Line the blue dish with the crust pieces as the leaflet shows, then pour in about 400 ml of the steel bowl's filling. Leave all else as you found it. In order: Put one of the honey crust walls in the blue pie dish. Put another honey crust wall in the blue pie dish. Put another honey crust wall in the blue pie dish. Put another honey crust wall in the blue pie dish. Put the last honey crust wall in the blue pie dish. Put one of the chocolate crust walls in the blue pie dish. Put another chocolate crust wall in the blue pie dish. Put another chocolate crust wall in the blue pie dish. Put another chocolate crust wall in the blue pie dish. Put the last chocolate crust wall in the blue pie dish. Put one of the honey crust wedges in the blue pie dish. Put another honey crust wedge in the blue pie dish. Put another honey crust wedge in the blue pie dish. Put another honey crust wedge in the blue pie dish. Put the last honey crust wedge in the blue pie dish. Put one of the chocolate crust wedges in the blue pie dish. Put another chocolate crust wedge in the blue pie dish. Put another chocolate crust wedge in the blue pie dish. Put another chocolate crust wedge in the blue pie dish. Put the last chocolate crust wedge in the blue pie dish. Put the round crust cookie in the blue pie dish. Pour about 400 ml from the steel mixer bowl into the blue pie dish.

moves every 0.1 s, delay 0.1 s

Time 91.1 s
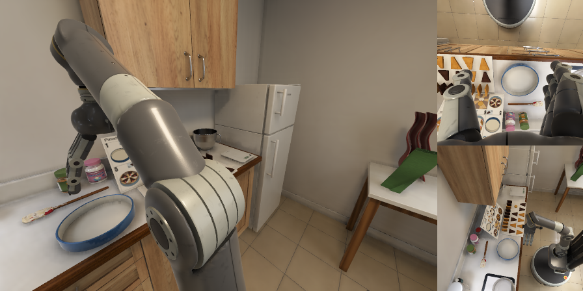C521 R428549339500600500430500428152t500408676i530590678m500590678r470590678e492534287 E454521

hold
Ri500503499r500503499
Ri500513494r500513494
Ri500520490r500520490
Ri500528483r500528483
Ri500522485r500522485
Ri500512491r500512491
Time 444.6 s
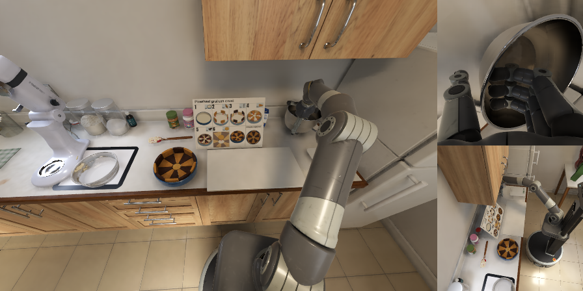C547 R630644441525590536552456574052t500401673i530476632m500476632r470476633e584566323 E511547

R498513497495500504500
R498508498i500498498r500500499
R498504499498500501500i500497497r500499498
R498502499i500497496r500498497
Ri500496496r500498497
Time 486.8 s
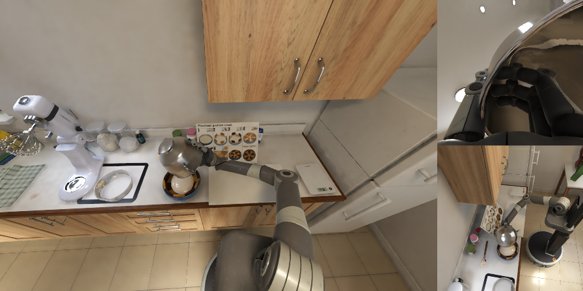C547 R460638373437425479429566477002t500452688i530482636m500478634r470485639e580655335 E511547

hold
hold
hold
hold
R500448500
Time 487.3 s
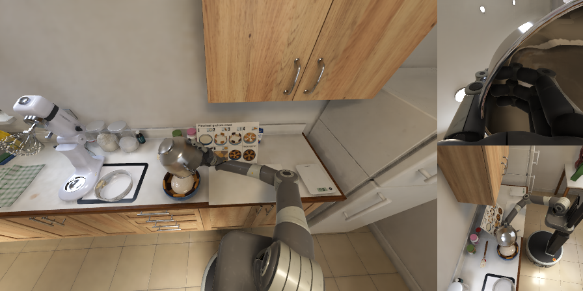C547 R460638373437425479429566477002t500452688i530482636m500478634r470485639e580655335 E511547

R500416499
R502477497i500494496m500496497e505492500
R500554498i500494496m500495495r500493494e488535493
R498515503i500494496m500494494r500494495e496512498
R499444501i500494497m500494494e510473504
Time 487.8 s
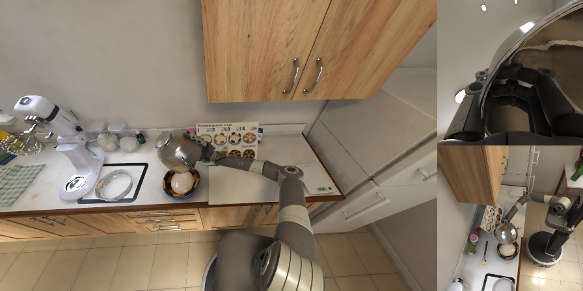C547 R459631373437425479429567477003t500452688i530483637m500479634r470485640e582651336 E511547

R503480495m500494494e502495500
R501552496i500494495m500494493e487533494
R496517503e496512498
R498446501i500494492m500496495e510474504
R504480494m500494494e501495501
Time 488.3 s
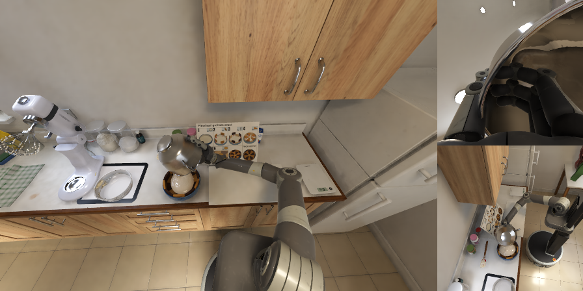C547 R460629373436425480429567476003t500453688i530483638m500480634r470486641e583650334 E511547

R502552496i500494491e487533494
R496518504m500494494r500494495e497512497
R497447502i500494491m500494495e509474504
R503481494i500494492m500494496e501495501
R502552495e488533494
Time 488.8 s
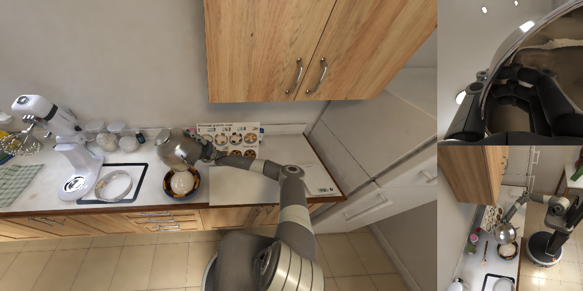C547 R460619373437425480429566477002t500454688i530482637m500479634r470486642e585645336 E511547

R496518504i500494495m500497497e497512497
R497447502i500494497m500494495e509473504
R503481494i500494499m500494495e501495501
R501553495i500494499m500494495e487534494
R496519504i500494497m500494493r500495495e497512497
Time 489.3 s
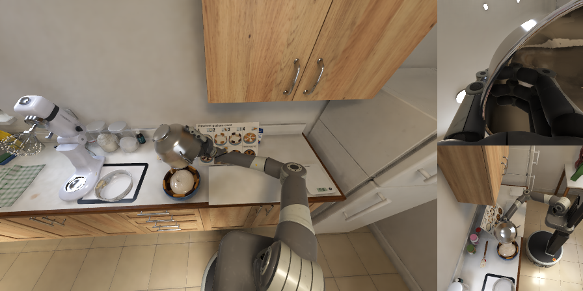C547 R460620374438425479428566477003t500452688i530482637m500478635r470484642e583646339 E511547

R497447502m500494493r500494496e509474504
R503481494e500496501
R502562495m500495495e486537493
R496568504t500511500m500494493r500495496e485537493
R496524502e491516497
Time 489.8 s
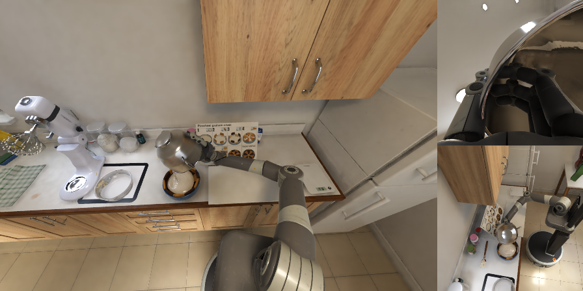C547 R460631373437425479429566477002t500453688i530482640m500479635r470484642e581652337 E511547

R501498495m500494492r500493496e498504498
Re500503498
Rm500494491
hold
hold
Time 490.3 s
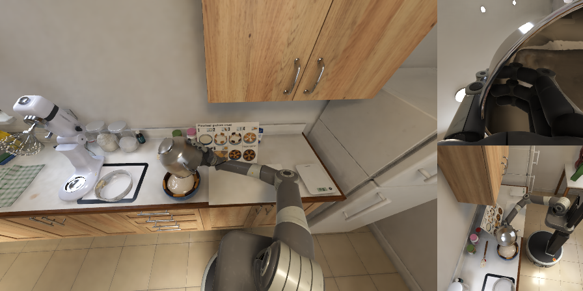C547 R460638373437425480429566477001t500454688i530482639m500479635r470485642e580655335 E511547

hold
hold
hold
hold
hold
